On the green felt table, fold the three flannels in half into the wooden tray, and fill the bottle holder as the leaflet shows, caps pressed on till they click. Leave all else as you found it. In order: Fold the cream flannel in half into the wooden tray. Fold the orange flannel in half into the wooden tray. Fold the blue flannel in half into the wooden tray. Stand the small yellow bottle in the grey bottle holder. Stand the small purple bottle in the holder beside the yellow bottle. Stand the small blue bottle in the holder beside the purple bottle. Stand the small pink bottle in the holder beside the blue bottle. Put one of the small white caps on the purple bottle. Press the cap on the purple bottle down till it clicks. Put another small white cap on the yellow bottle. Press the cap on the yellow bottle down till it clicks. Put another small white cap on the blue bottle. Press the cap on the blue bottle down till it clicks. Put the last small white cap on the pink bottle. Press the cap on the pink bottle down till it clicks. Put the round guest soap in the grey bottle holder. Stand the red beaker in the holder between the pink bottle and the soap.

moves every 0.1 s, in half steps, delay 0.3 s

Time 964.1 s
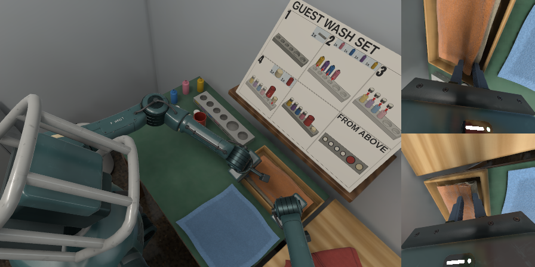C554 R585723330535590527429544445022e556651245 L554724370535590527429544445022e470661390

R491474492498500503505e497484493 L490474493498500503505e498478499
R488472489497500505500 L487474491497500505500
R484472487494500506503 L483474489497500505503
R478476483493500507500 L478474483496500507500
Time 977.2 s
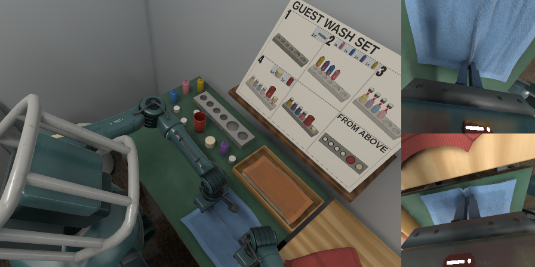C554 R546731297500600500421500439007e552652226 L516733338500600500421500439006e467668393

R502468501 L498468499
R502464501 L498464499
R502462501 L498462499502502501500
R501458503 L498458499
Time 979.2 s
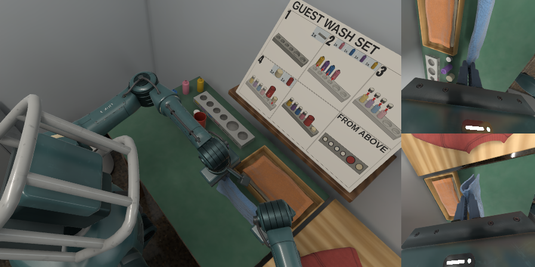C554 R559690309526594520425533443007e549640224 L528691349526595520425532443004e465643395

R524500518509500489500 L523498520508500488500
R522500517508500488500 L522498517508500488500
R521498516507500490500e501496503 L521498516507500490500
R517498514506500492500 L517500514507500493500
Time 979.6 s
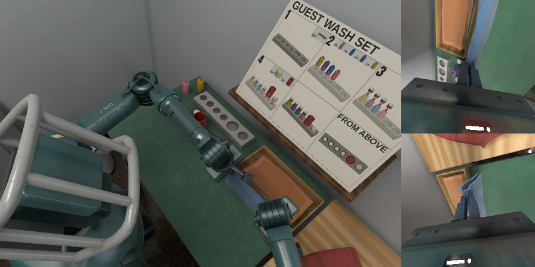C554 R565690315536589527429545446006e550641225 L534691354536589527429545446004e464642395

R517498514506500492500 L516500513507500493500
R514500512506500492500 L514498512506500492500
R512500511506500494500 L514498512504500493500
R507500507 L507500507503500495500
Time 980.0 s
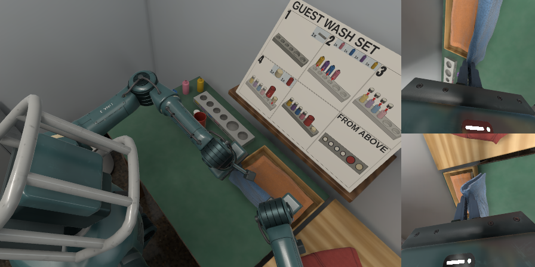C554 R569689318542585531432552448006e550641226 L538691358541585532432552449004e464642395

R503500502501500498500
L500500500
hold
hold
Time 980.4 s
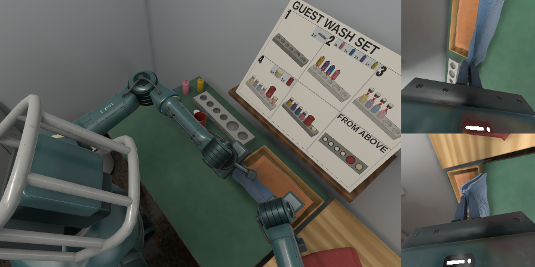C554 R571689320544583533434555450006e550641226 L540691359544583534434556450004e464642395

hold
hold
hold
hold
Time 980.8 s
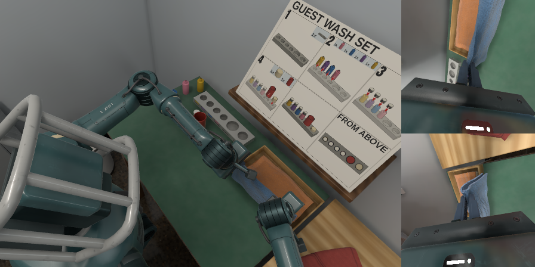C554 R571689320544583533434556450006e550641226 L540691359544583534434556450004e464642395

hold
hold
R503498502503500495500 L503500502502500497500
R508498506506500492500 L508498506506500492500e498490499
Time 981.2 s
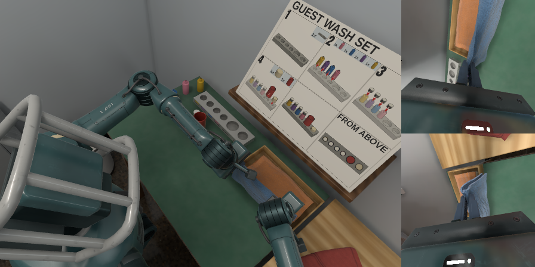C554 R571689320544583533434556449006e550641226 L540691359544583534434556450004e464642395

R512498508507500490500 L512498508509498489500
R513498509509500489500 L513498509509500489500
R515498510512500486500 L516498513509500487500
R517498514513500484500 L518496517510500485500
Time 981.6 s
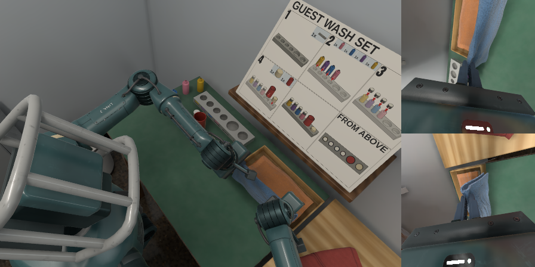C554 R572689321548580536437560451006e550642226 L542690360548580537437560452004e464641395

R521500519513498484500 L522498517513500484500
R527500520513498484500 L527498520514498483500
R532500524514500483500 L532498524514498483500
R534498528512500482500 L534500528512500482500
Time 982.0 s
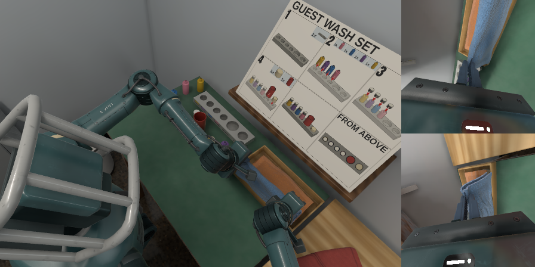C554 R576689323555572542443570456006e550643225 L545690363555573542442569456004e464641395

R536500529511500483500e507502519 L538502530511500483500
R539502531512500486500e508506517 L539500531512500486500
R542502530511500488500e508510520 L542502530511500488500
R542506530509500489500 L544504532508500488500
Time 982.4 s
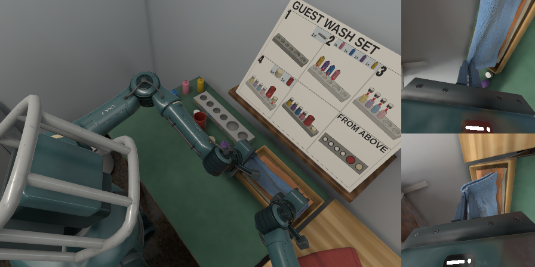C554 R584689329564559549454581464006e552646228 L553690369564560549453580463004e466643394

R543508533507500490500 L543508533507500490500
R543508533506500492500 L543510533506500492500
R539510531504500493500 L539510531504500493500
R536510529503500495500 L536510529503500495500
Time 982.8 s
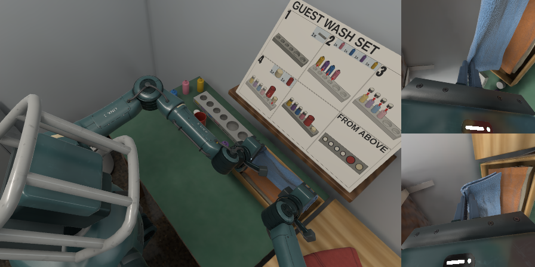C554 R592690335568551553460586469006e553648232 L561691375567552553459586468004e467645393

R534508525504500498500 L533510527503500495500
R529508522504500498500 L529508522e511506488
R526508519e503500524 L525508517
R522506517501500498500 L521506516501500498500
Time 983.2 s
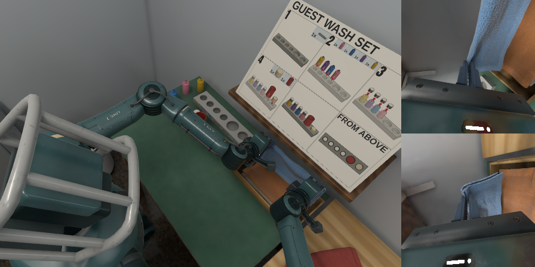C554 R601692343570547554463589471006e555651240 L571693383570547554463588471004e470650391

R512502511 L512506511
hold
hold
hold
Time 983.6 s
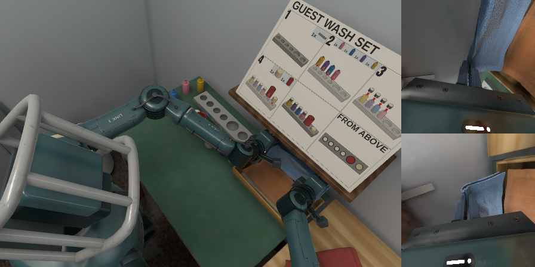C554 R606693346570545555464589472006e556651244 L575695386570546555464589472004e471651389

hold
hold
hold
hold
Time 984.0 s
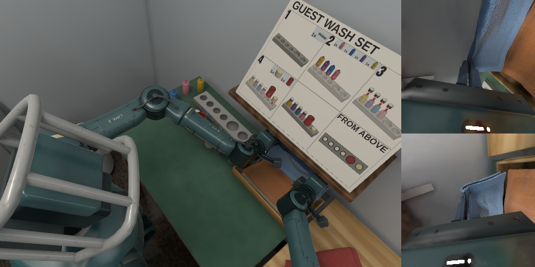C554 R606694346571545555464589472006e556651244 L575695386570546555464589472004e471651389

hold
hold
hold
hold
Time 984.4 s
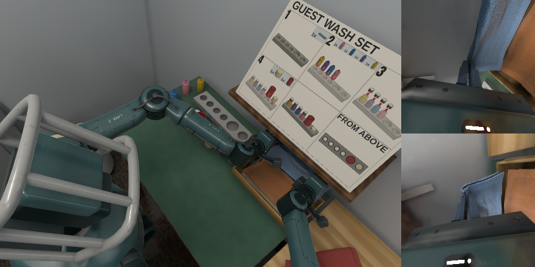C554 R606694346571545555464589472006e556651244 L575695386570546555464589472004e471651389

hold
hold
hold
hold
